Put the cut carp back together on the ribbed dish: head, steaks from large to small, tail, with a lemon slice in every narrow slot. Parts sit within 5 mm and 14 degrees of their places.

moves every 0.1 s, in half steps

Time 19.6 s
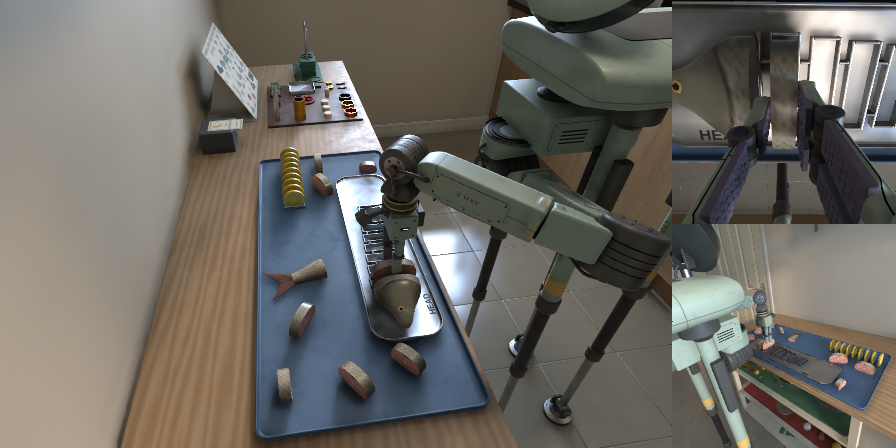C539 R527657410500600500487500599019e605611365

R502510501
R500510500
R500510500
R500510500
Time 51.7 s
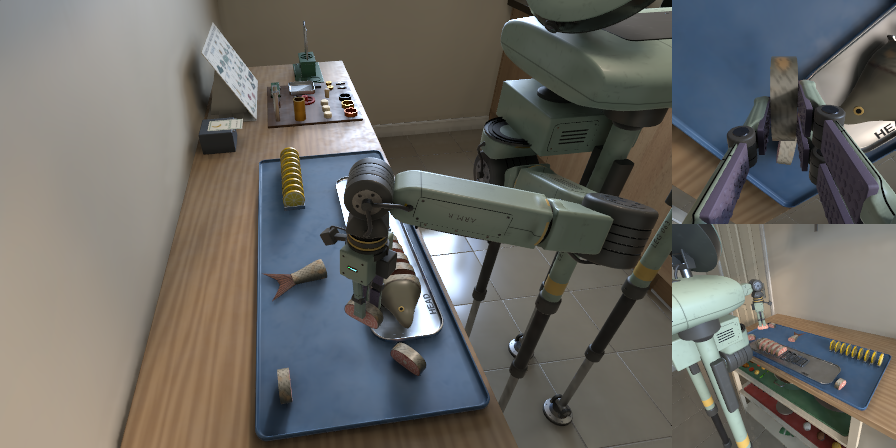C539 R510647376499600499554501584019e598602367

R525502631503462499500
R524500625503464499500
R524500628503464499500e493478507
R523500630503462499500e478494501
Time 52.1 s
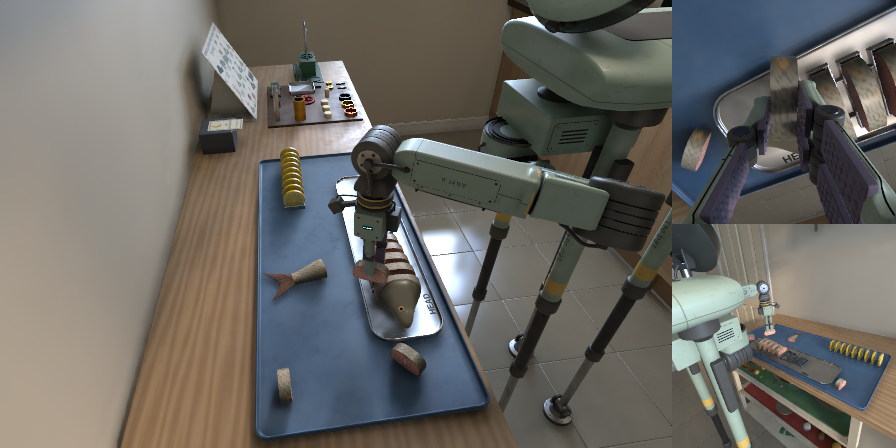C539 R515647402500600499531501595019e599596370

R523500630503462499500e466500498
R523500630503462499500e453500499
R523500630503464499500e443490505
R523500627503464499500e429496505
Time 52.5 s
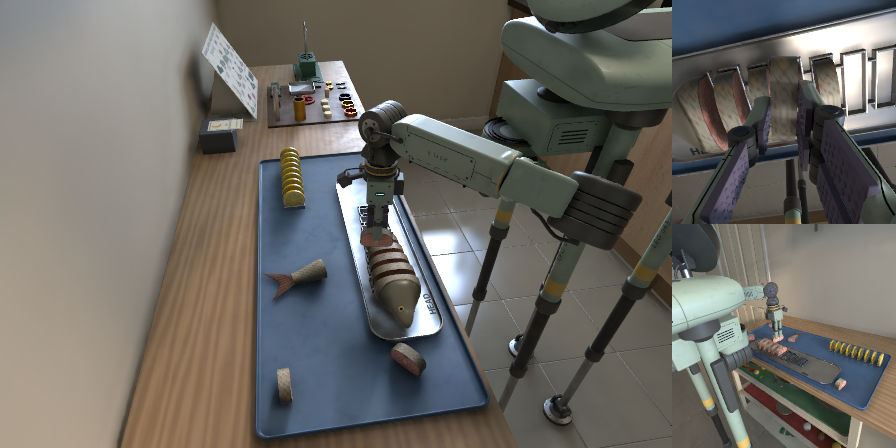C539 R519647425500600499508501600019e590595370

R521504614503466499500e420508504
R518512596503472499500e428508507
R510534563503482499500e437530499
R506554536e453544492
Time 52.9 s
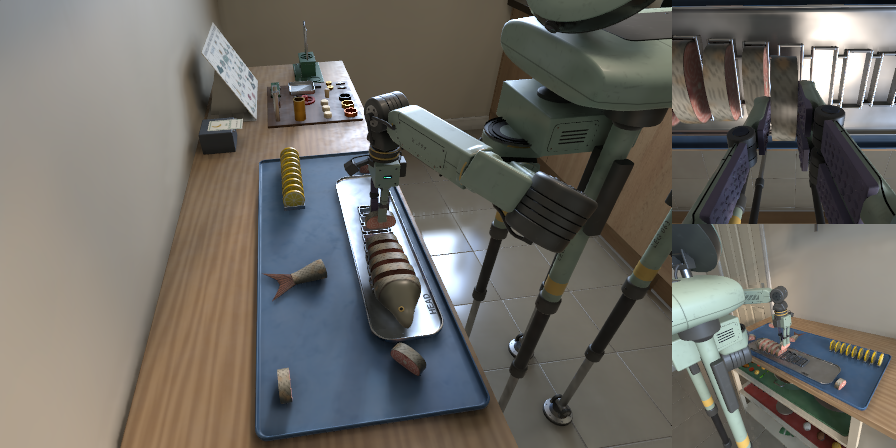C539 R523651445500600499488501599019e576596371

R500556514503496499500e476540490
R500540504e491520495
R500518500
R500506500
